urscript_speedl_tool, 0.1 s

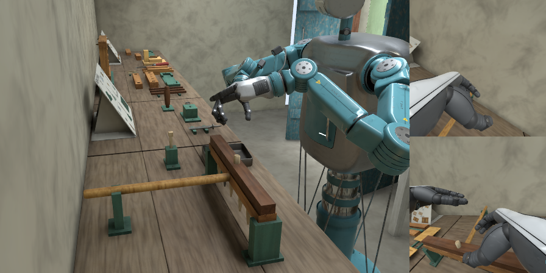R 92 343 1020, 21 59 -78, -97 0 -26, 58, tips 15 11 124, 21 83 126, 4 85 125. L 43 260 953, -73 39 55, 60 1 80, 33, tips 15 -12 125, 15 -76 126, 6 -43 74. Base. Camera 594, 0 37 93, 100 0 0

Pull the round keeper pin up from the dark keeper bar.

speedl(in_tool([-0.035, 0.002, 0.023, 0.00, 0.00, 0.00]), a=5) # right
rq_move(116) # right
set_thumb([0.000, 0.072, -0.005]) # right
set_index([0.000, -0.049, -0.005]) # right
set_middle([0.000, -0.028, -0.005]) # right
speedl(in_tool([-0.205, -0.079, -0.081, -0.11, -0.25, 0.06]), a=5) # left
rq_move(196) # left
set_thumb([0.000, -0.031, 0.000]) # left
set_index([0.000, 0.000, 0.000]) # left
set_middle([0.000, 0.000, 0.000]) # left
set_base([0.000, 0.000, 0.00])
